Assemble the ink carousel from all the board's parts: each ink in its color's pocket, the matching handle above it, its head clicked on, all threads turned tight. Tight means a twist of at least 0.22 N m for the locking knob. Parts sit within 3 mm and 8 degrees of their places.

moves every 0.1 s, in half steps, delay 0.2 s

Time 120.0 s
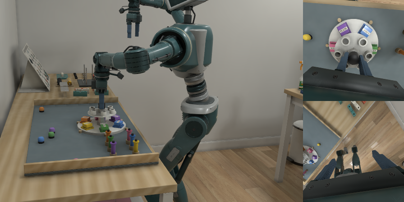C515 R479538747500600500530500595110e536493795 L451605619499600500492500400031e492541557

L498500500500606500500
L498500500500606500500
L498500500498606500500e496496501
L498500500498608500500
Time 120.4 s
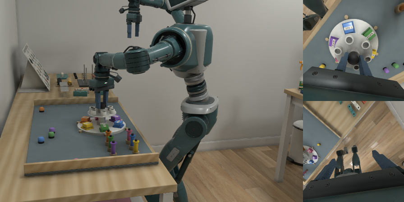C515 R479538747500600500530500595110e536493795 L451606620499600500423499437031e492541557

L498500500500608500500
L498500500500606500500
L498500500500606500500
L498500500500606500500
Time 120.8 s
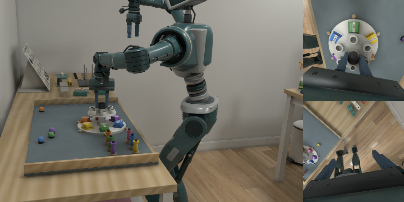C515 R479538747500600500530500595110e536492795 L451606620499600500401499512031e492541557

L498500500500606500500
L498500500498608500500
L498500500498608500500
L498500500498606500500
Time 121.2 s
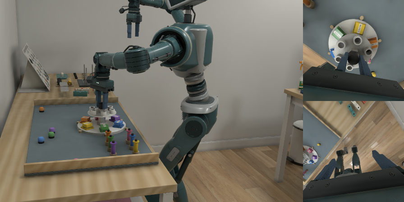C515 R479538747500600500530500595110e536492795 L451606620499600500433499574031e492541557

L498500500498606500500
L498500500498606500500
L498500500498606500500
L498500500498608500500
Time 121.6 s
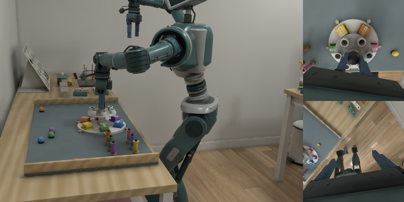C515 R479538747500600500530500595110e536492795 L451606619499600500516500599031e492541557

L498500500498600500500
L498500502500562500500
hold
L498500502500504500500
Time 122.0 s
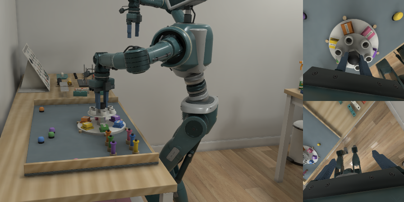C515 R479538747500600500530500595110e536492795 L451606619499600500572501569031e492541557

hold
L498500502500500500510
L498500502500500500508
hold
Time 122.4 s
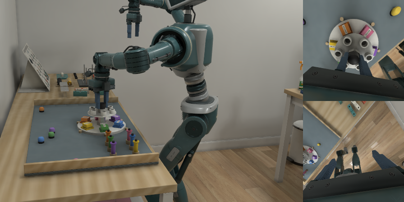C515 R479538747500600500530500595110e536492795 L451606620499600500575501566037e492541557

hold
L500500498500492500500
L500500500500454500500
L500500500500416500500
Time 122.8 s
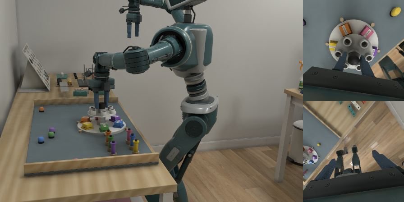C515 R479538747500600500530500595110e536492795 L450606620499600500574501568039e491541557

L500502500500398500500
L500500500500394502500
L500500500500394502500
L500500500500394500500
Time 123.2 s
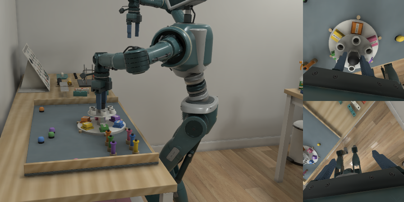C515 R479538747500600500530500595110e536492795 L450606619499600500521500598039e491542557

L500500500502394500500
L500500500502394500500
L500500500500394500500
L500500500500394500500
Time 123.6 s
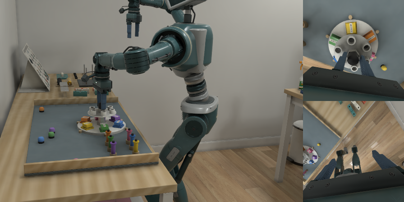C515 R479538747500600500530500595110e536492795 L450606619499600500436499577039e492542557

L500500500500394500500
L500500500500394500500
L500500500500396500500
L500500500500396502500
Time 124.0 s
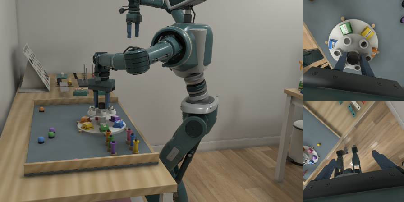C515 R479538747500600500530500595110e536492795 L450606620499600500400499507039e491542557

L500500500500394502500
L500500500502394500500
L500500500502394500500
L500500500500394500500
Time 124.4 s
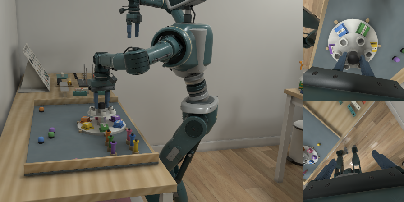C515 R479538747500600500530500595110e536492795 L450606620499600500425499433039e492542557

L500500500500394500500
L500500500500394500500
L500500500500394500500
L500500500500394500500
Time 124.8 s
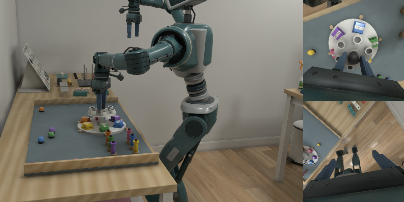C515 R479538747500600500530500595110e536492795 L450606619499600500497500400039e492542557

L500500500500394500500
L500500500500394500500e498494498
L500500500500394500500
L500500500500402500500
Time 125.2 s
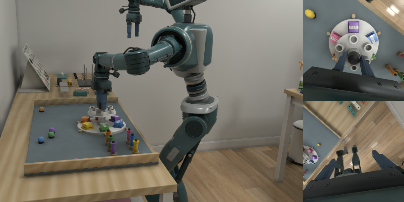C515 R479538747500600500530500595110e536492795 L450606619499600500570501428039e492542557

L500502500500438500500
L500500500
hold
L500500500500500500489
